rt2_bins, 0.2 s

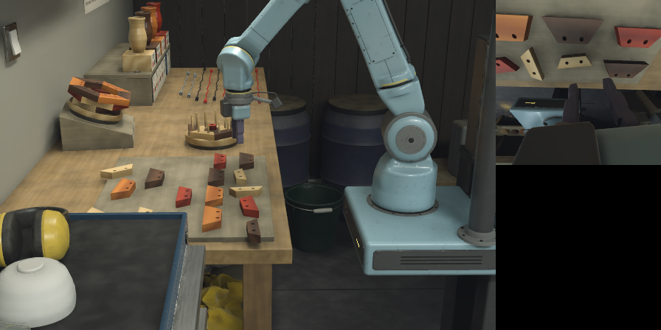R 446 -87 121, -1 -1 -100, 26 -96 0, 34. Camera 429 1436 603, 0 -94 -34, -100 0 0

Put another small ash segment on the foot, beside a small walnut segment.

0 123 165 123 129 128 114 135
